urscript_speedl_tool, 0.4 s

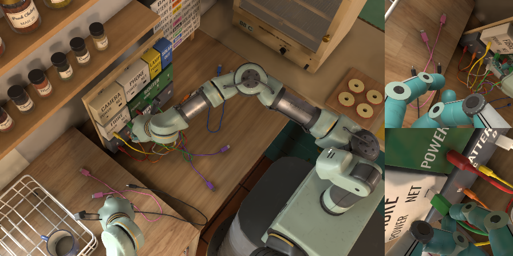R -171 1165 583, -48 78 39, 59 62 -52, 15, tips 0 27 100, 8 5 146, -8 5 146. L -198 1035 289, -28 77 58, -34 -64 69, 21, tips 0 -28 102, 12 -7 146, -11 -7 146. Base. Camera 1333, 2 89 45, 100 -2 0

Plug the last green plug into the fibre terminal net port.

speedl(in_tool([0.001, 0.014, -0.011, 0.00, 0.00, 0.00]), a=5) # right
rq_move(255) # right
set_thumb([0.000, 0.000, 0.000]) # right
set_index([0.000, 0.000, 0.000]) # right
set_middle([0.000, 0.000, 0.000]) # right
speedl(in_tool([0.001, 0.000, 0.001, 0.00, 0.00, 0.00]), a=5) # left
rq_move(218) # left
set_thumb([0.000, 0.003, -0.005]) # left
set_index([0.000, 0.000, 0.000]) # left
set_middle([0.000, 0.000, 0.000]) # left
set_base([0.000, 0.000, 0.000])
